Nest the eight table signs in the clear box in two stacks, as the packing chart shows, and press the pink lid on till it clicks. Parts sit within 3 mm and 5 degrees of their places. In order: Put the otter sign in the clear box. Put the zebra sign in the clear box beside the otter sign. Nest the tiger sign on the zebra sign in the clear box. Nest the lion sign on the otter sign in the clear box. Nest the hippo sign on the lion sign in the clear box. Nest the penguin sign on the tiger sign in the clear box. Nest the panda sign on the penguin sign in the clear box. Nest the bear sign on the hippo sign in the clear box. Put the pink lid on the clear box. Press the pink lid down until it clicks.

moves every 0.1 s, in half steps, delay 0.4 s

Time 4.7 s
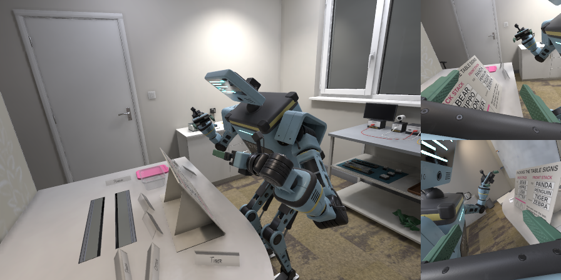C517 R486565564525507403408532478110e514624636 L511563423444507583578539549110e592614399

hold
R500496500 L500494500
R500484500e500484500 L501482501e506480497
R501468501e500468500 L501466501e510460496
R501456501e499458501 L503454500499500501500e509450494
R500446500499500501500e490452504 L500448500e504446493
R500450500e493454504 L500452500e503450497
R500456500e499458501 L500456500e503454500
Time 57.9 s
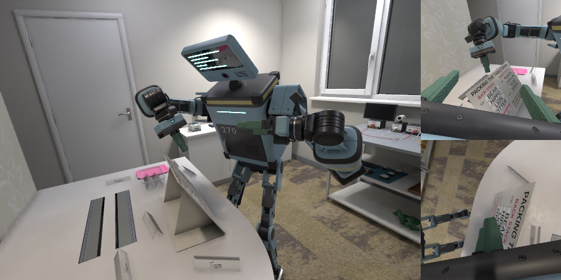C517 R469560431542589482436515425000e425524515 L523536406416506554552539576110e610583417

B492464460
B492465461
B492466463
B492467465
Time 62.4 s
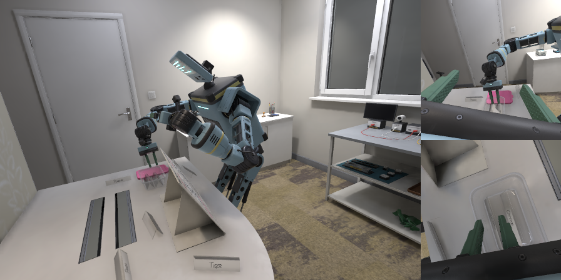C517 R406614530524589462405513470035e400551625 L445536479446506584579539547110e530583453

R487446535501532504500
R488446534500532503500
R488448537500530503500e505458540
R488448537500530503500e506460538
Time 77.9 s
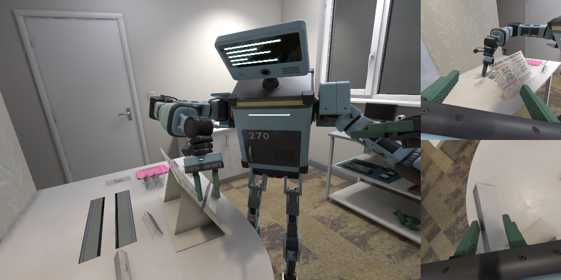C517 R493581380509589455402515509042e446524469 L591536374404506527527539588110e672583410

R501472504499462499500
R503476506500462500500
R501476507500464500500
R503472506500464500500
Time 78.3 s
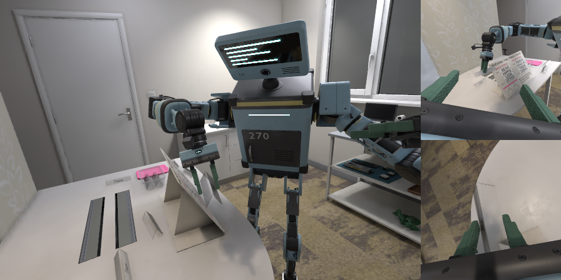C517 R494575381521589460403515482042e444524471 L591536374404506527527539588110e672583410

R501472507500464500500
R501474507500464500500
R500474506500464500500
R500476506500464500500
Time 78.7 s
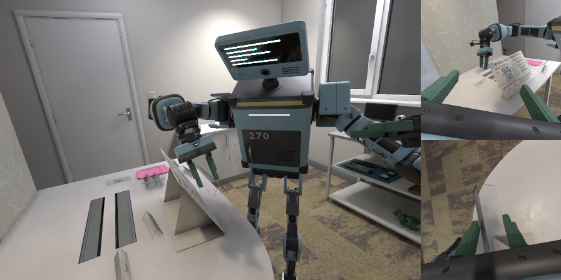C517 R494569383532589467412515455042e444525471 L591536374404506527527539588110e672583410

R500480506500470500500
R501486504500478500500
R501492501
R500498500500498500500
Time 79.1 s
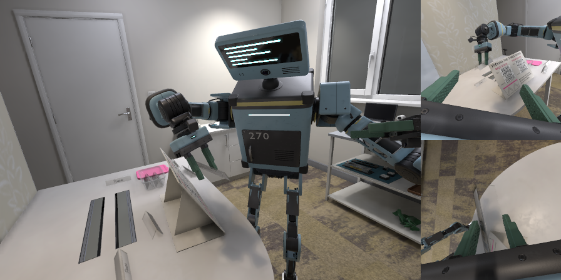C517 R494563384540589477428515433042e446525468 L591536374404506527527539588110e672583410

hold
hold
B499499499
B498496497
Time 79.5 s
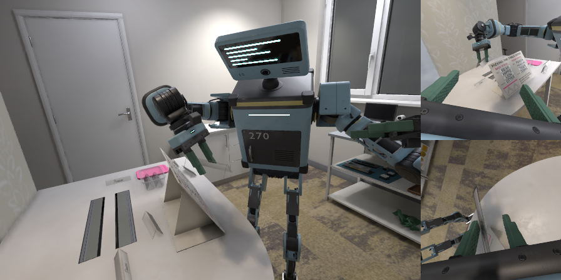C517 R494560385543589484440515421042e448525466 L591536374404506527527539588110e672583410

B497493494
B494489492
B492486489
B490482486
B489479483
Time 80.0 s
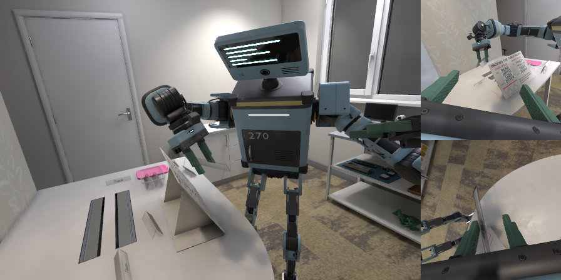C517 R493560386543589484439515422042e447525467 L590536374404506528528539588110e671583411

B487476480
B485474478
B484471476
R500498503 B483469475
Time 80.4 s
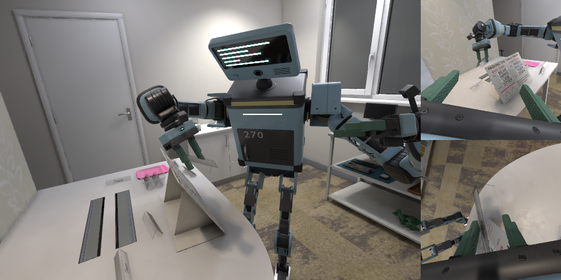C517 R484560396542589482437515424042e442525477 L580536380405506531531539587110e664583413

B481467473
B480465472
B480464471
B479464470
